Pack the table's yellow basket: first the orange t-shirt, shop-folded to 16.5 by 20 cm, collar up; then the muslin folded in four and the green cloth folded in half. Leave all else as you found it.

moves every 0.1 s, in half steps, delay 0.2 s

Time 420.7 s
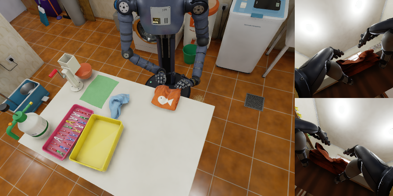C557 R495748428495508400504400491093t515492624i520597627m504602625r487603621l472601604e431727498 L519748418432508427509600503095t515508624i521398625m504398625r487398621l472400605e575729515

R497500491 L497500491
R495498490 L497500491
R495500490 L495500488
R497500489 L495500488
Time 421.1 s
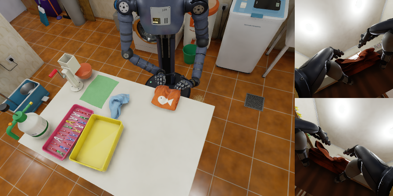C557 R495748426495508400504400491093t515492624i520597627m504602625r487603621l472601604e431726497 L519748416432508427509600503095t515508624i521398625m504398625r487398621l472400605e575729513

R497500489 L495500488
R497500489 L497500491
R495500490 L497500491
R495498490 L497498491
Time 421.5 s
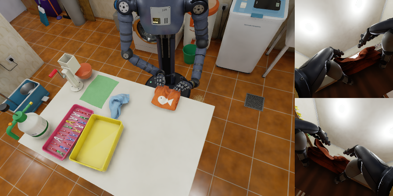C557 R494748424495508400504400491093t515492624i520597627m504602625r487603621l472601604e431726496 L518748413432508427509600503095t515508624i521398625m504398625r487398621l472400605e574730510

R495498490 L497498489e503500489
R497500489 L495498488e507498485
R497500489 L495500488e507498485
R497498491 L496500493e505498489
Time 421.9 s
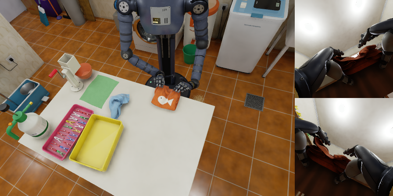C557 R493748421495508400504400491093t515492624i520597627m504602625r487603621l472601604e431726495 L517748411432508427509600503095t515508624i521398625m504398625r487398621l472400605e574730508

L499500496
hold
hold
hold
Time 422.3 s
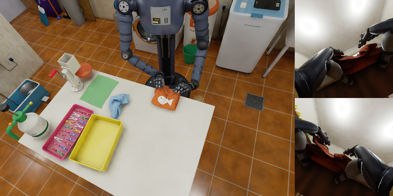C557 R492748420495508400504400491093t515492624i520597627m504602625r487603621l472601604e431725494 L516748409432508427509600503095t515508624i521398625m504398625r487398621l472400605e575729506

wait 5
L499498502
R501498502 L501496502
R501494502 L501494502500498500500
R503492505 L501492504
